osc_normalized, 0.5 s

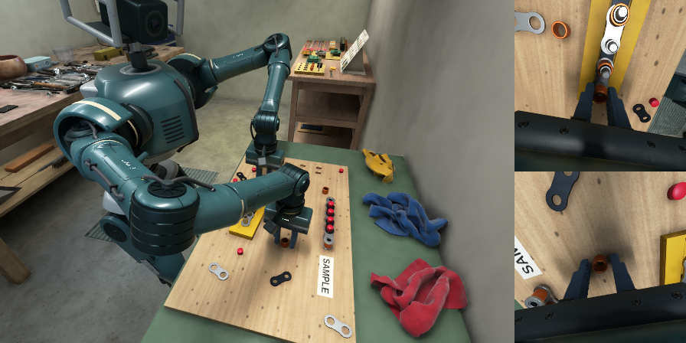R 459 -151 881, 0 0 -100, -99 11 0, 31. L 356 42 916, -1 1 -100, -99 11 1, 20. Base. Camera 492 -609 1444, -19 78 -59, 97 24 1

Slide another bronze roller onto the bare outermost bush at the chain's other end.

[-0.001, 0.001, -0.025, 0.000, 0.000, 0.000, 0.43, -0.002, 0.000, -0.109, 0.000, 0.000, 0.000, 1.00, 0.000, 0.000, 0.000]
